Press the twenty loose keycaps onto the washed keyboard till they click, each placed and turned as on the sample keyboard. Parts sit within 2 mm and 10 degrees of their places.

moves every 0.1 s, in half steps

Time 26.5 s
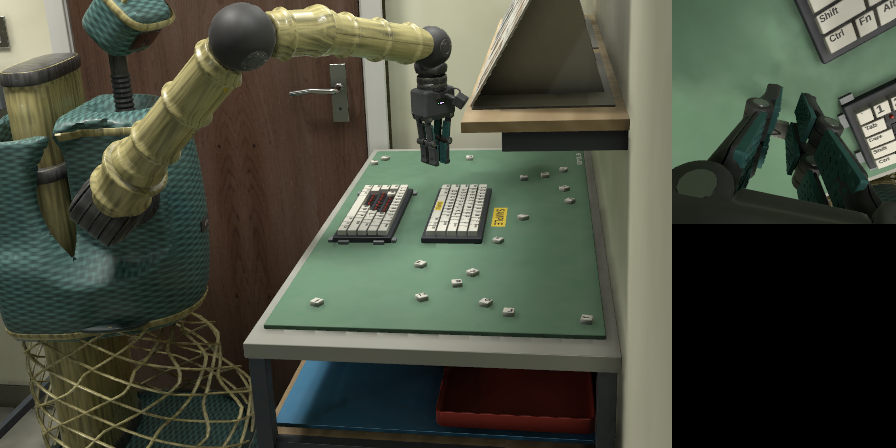C519 R542628728500600499413500451016e454547649

R426492420498542501500e421472438
R426498420499542503500e419476439
R424498418499542503500e418478440
R426500420498544501500e416482441
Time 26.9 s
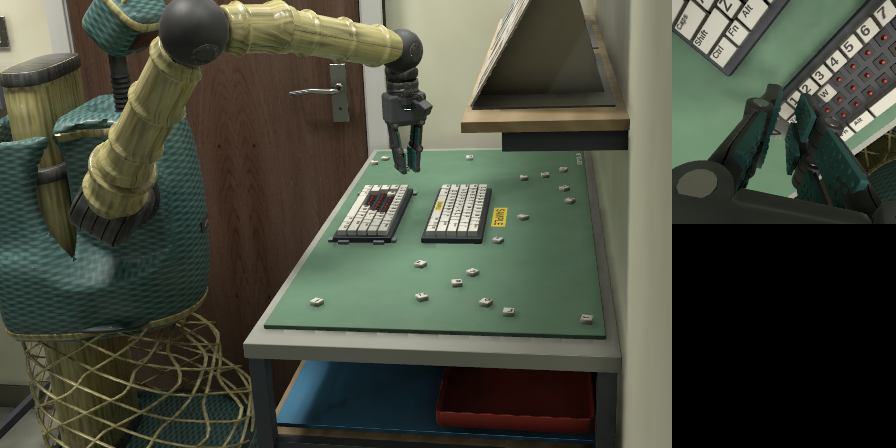C519 R525627711500600499402499480016e436541636

R427506422498544501500e415488444
R429514425499542503500e420492451
R435522433499538503500e428496455
R450528449498530501500e448500467
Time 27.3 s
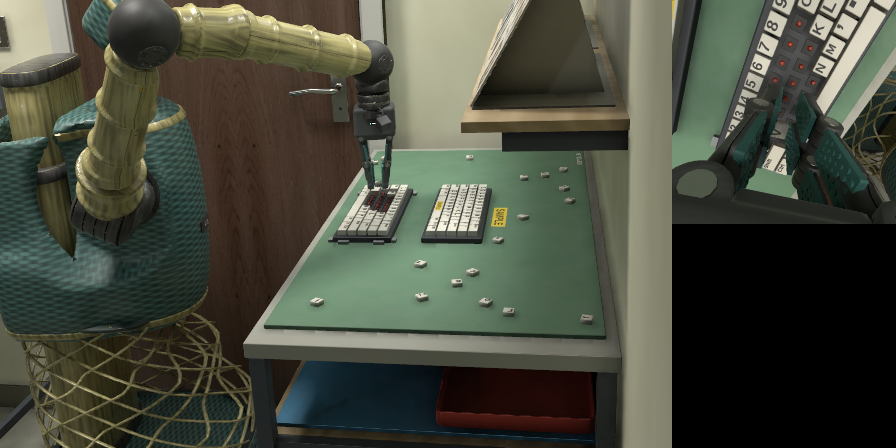C519 R510629695499600500401499511016e418539624

R467528467498520501500
R484524484498512501500
R495518496
R498512501500500500500
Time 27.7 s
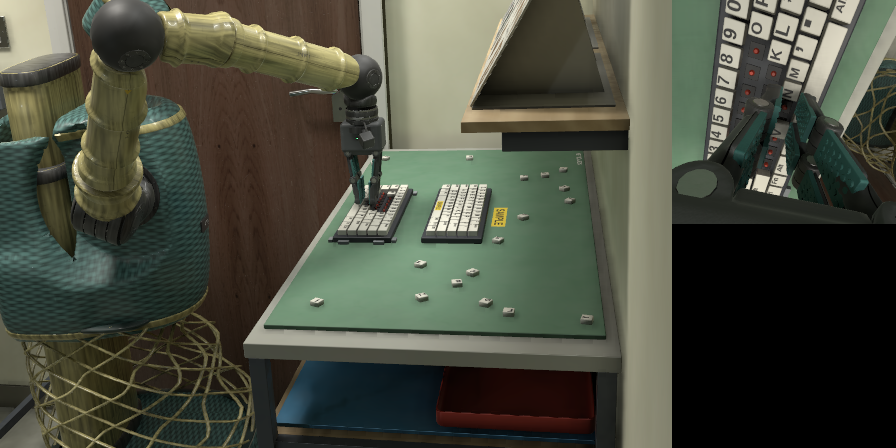C519 R505634690499600499402499522016e414540622

R500508500
hold
hold
R500500500500500500510
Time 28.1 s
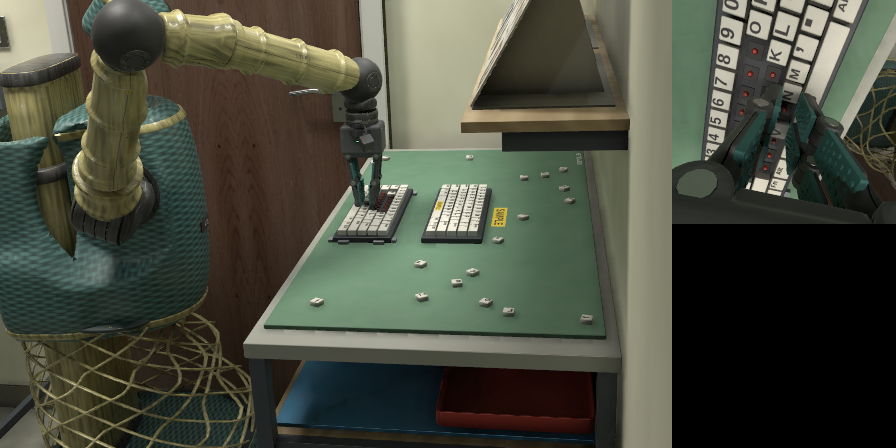C519 R505636690499600499402499521016e414540622

hold
R500500500500500500506
hold
hold
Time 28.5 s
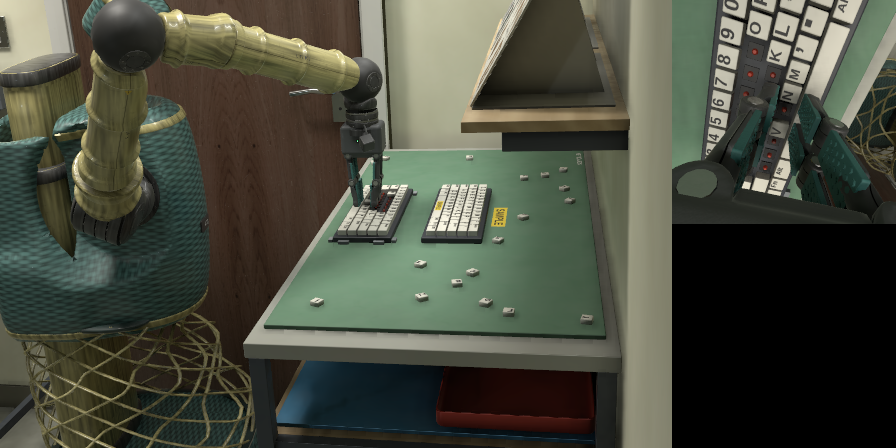C519 R505635690499600499402499521022e414540622

R500496500
R500492500497500499504
R499490498491500501500
R498490494487500502500
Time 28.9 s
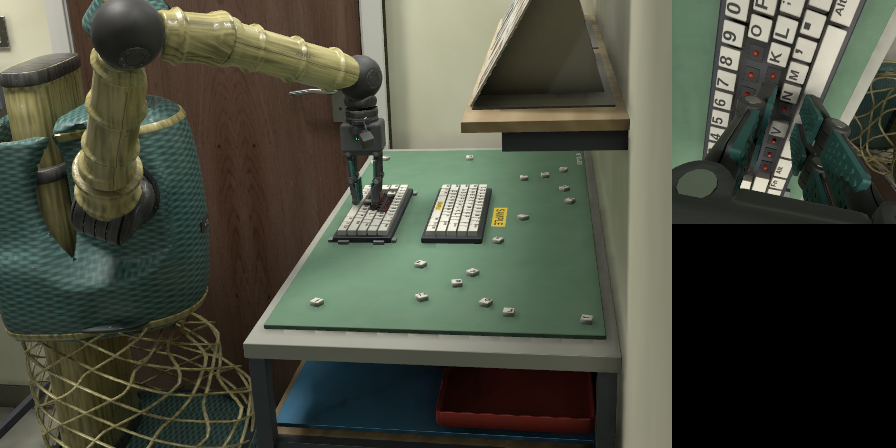C519 R505634690498600497402499521026e414538623

R499494496491500501500
hold
R500500500498500501500
hold
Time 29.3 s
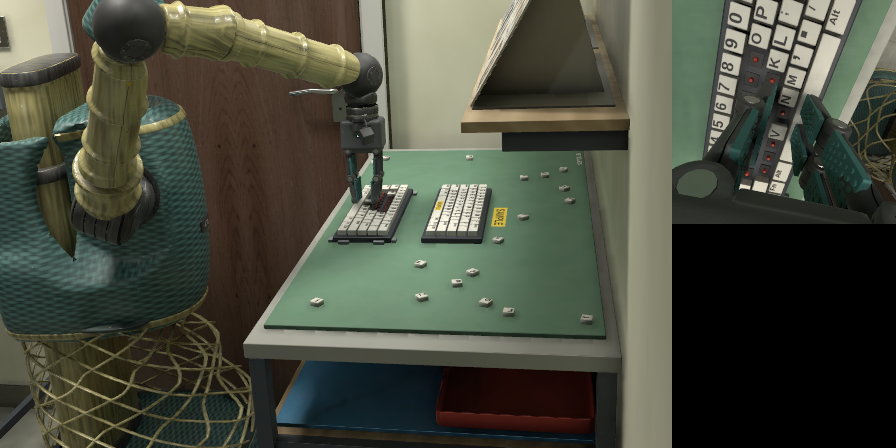C519 R505633689498600492402499521026e414537626

R499500503
Re503506493
hold
hold
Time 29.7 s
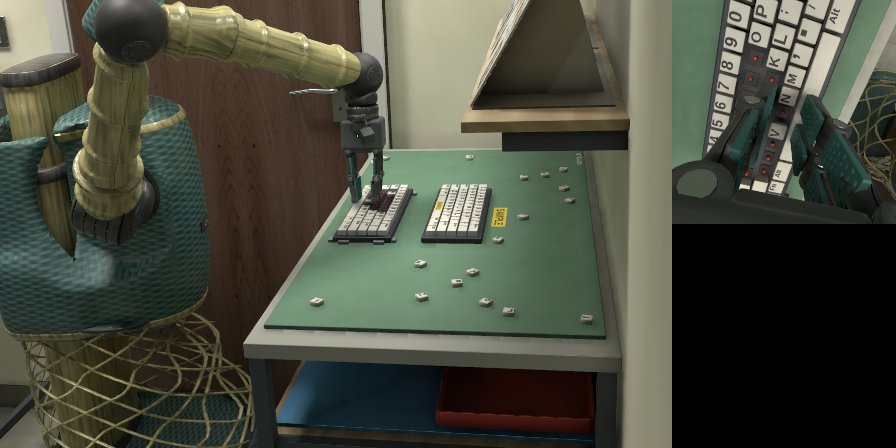C519 R505634689497600492402499521026e415537625

hold
R500500500500500500474
R500500500
hold
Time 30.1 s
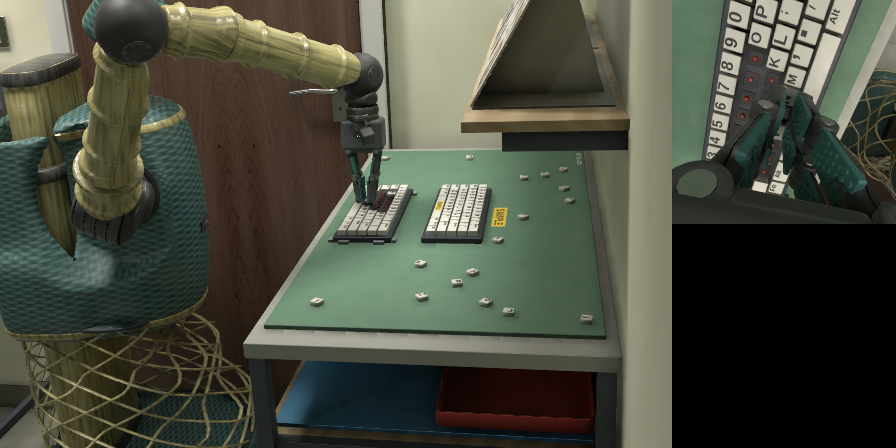C519 R505634689497600492402499521010e415537625

hold
hold
R500506500
R498514501
R498520501
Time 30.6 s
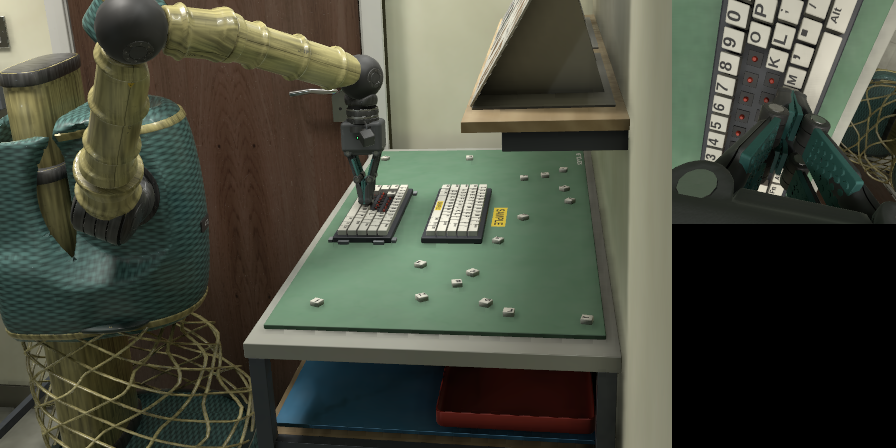C519 R505635689497600492402499521000e415537625

R501522502
R500528500
R500534500
R500536500
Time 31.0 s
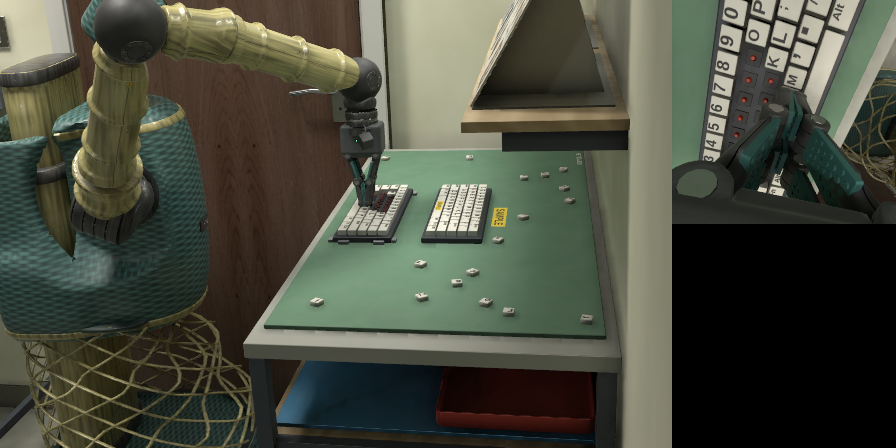C519 R505636689499600493402500521000e415537625

hold
hold
R500504500e506500505
R498474501495500503524e495494506
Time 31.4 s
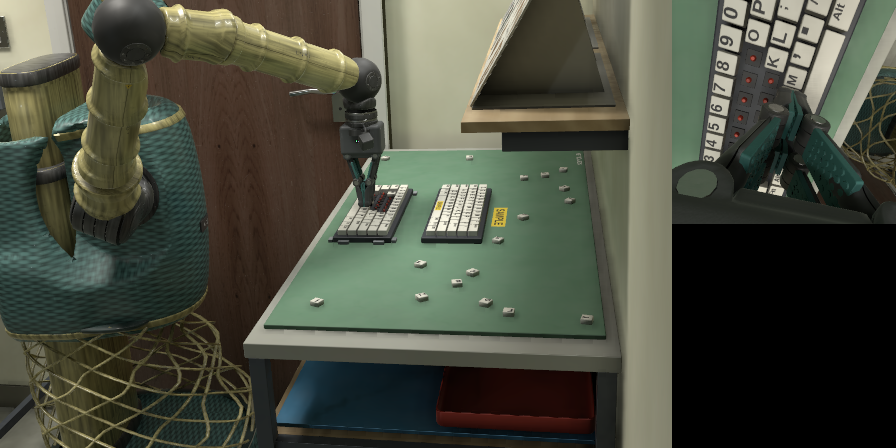C519 R505636689499600494402500521000e415538624

R500452514497498502500e493486515
R501446533500496500500e499480523
R505462564500494500500e516476537
R508476589502492499500e532476553
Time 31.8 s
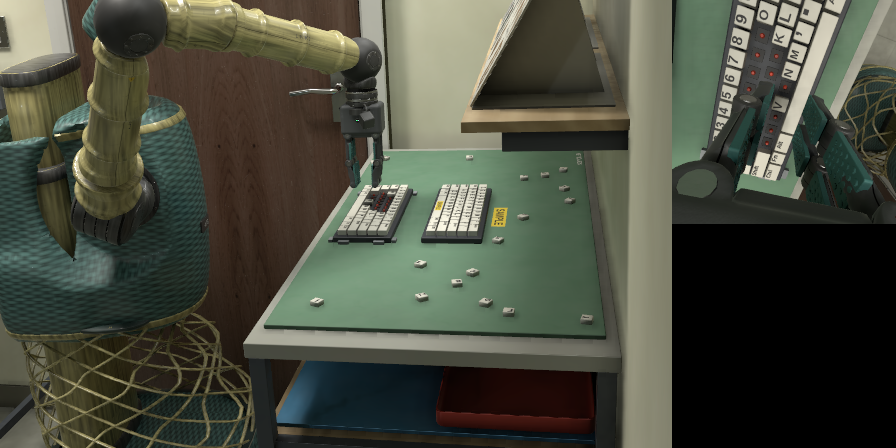C519 R505627694498600493402499519030e416534629

R508488606502490499500e543478563
R507494612503488501500e548482566
R509500612503488501500e549486568
R509502612504490499500e549490568
